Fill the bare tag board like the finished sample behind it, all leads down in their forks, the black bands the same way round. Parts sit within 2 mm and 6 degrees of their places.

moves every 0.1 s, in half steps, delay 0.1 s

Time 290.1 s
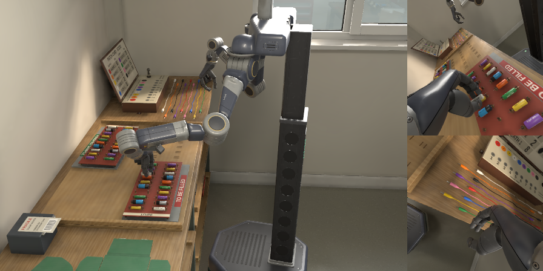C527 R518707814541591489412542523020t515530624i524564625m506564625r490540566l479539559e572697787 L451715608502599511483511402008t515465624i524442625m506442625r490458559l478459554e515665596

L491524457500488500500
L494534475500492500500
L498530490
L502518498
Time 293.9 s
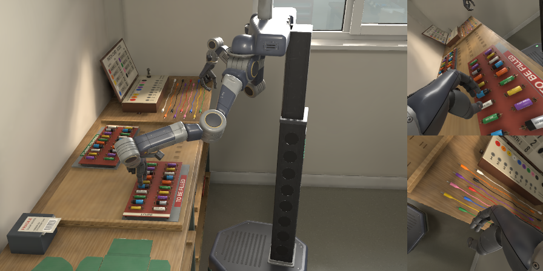C527 R518707814541591489412542523020t515530624i524564625m506564625r490540566l479539559e572697787 L447717601500600510501510400016t515469624i524438625m506438625r490459565l478460559e512662596

L488496530498464500500
L487498530496462501500
L487498530496462499500
L488498530498462498500
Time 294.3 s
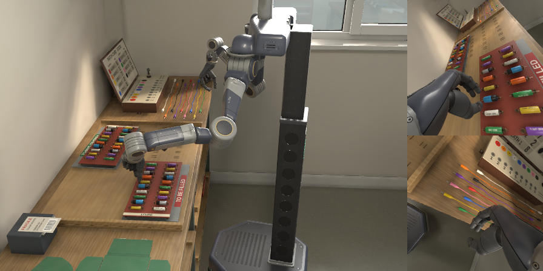C527 R518707814541591489412542523020t515530624i524564625m506564625r490540566l479539559e572697787 L443717607498600507528507404016t515469624i524438625m506438625r490459566l478460559e521669596

L488498530498464498500
L487498530498464498500e526520508
L487500532498462498500e524518508
L488504530496462499500
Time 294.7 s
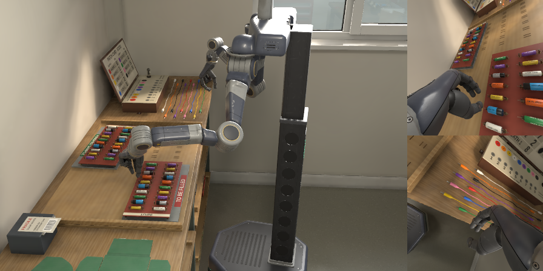C527 R518707814541591489412542523020t515530624i524564625m506564625r490540566l479539559e572697787 L440717613498600504554504416016t515469624i524438625m506438625r490459566l478460559e527674598

L488508530496464499500
L490516526498464498500
L491522522500468498500
L494520513500476498500
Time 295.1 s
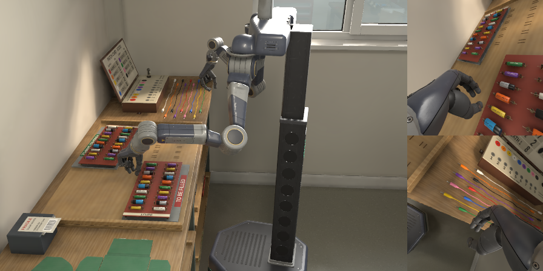C527 R518707814541591489412542523020t515530624i524564625m506564625r490540566l479539559e572697787 L437720619499600501575501434016t515469624i524438625m506438625r490459566l478460559e531679602

L497512509498486498500
L501504504498494500500
hold
hold
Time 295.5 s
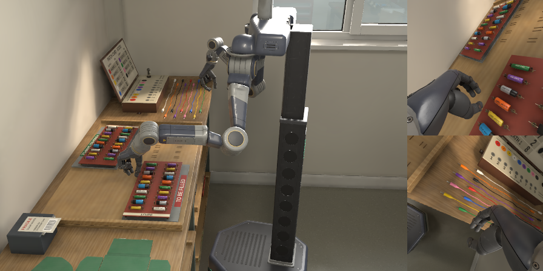C527 R518707814541591489412542523020t515530624i524564625m506564625r490540566l479539559e572697787 L436722621500600500581500441016t515469624i524438625m506438625r490459566l478460559e532682604

L504494499
L502486500
L502474500
L502464500e496484484
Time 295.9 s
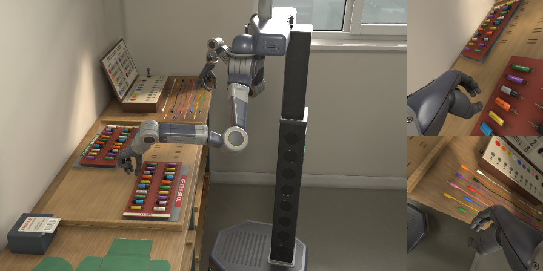C527 R518707814541591489412542523020t515530624i524564625m506564625r490540566l479539559e572697787 L436720621500600500581500441016t515469624i524438625m506438625r490459566l478460559e532681604

L502454500e493478481
L502448500
L502444500
L504444499
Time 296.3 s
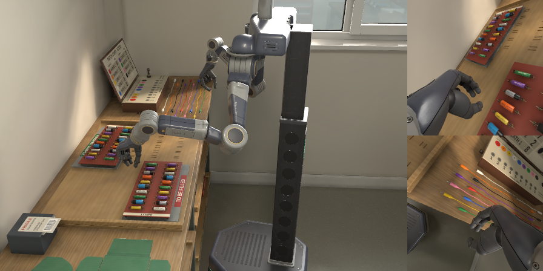C527 R518707814541591489412542523020t515530624i524564625m506564625r490540566l479539559e572696787 L436710620500600500581500441016t515469624i524438625m506438625r490459566l478460559e531678600

L502442500
L502444500
L502452502
L502460502e490478485
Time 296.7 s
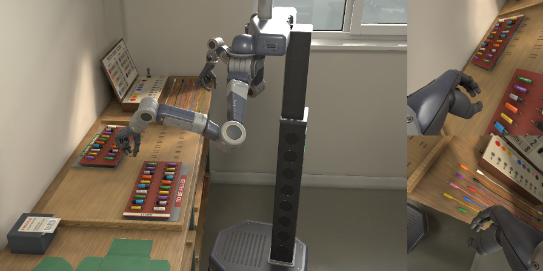C527 R518707814541591489412542523020t515530624i524564625m506564625r490540566l479539559e572696787 L437698620500600500581500441016t515469624i524438625m506438625r490459566l478460559e529673597

L502470500
L502482500
L502492500
hold
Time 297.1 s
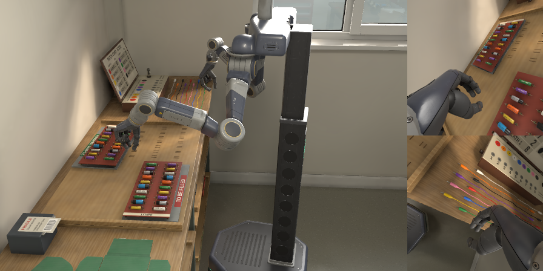C527 R518707814541591489412542523020t515530624i524564625m506564625r490540566l479539559e572697787 L436693620500600500581500441016t515469624i524438625m506438625r490459566l478460559e527670595

hold
hold
hold
hold
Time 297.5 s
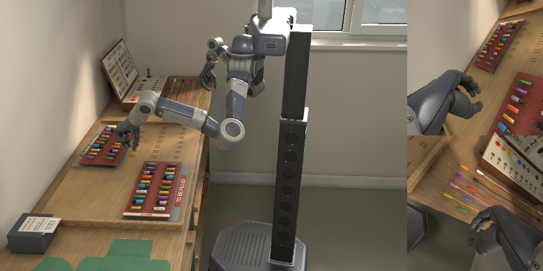C527 R518707814541591489412542523020t515530624i524564625m506564625r490540566l479539559e572697787 L436693620500600500581500441016t515469624i524438625m506438625r490459566l478460559e527670595

hold
hold
hold
hold
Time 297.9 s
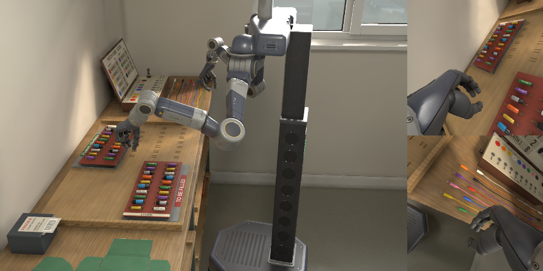C527 R518707814541591489412542523020t515530624i524564625m506564625r490540566l479539559e572697787 L437693620500600500581500441016t515469624i524438625m506438625r490459566l478460559e527670595

done
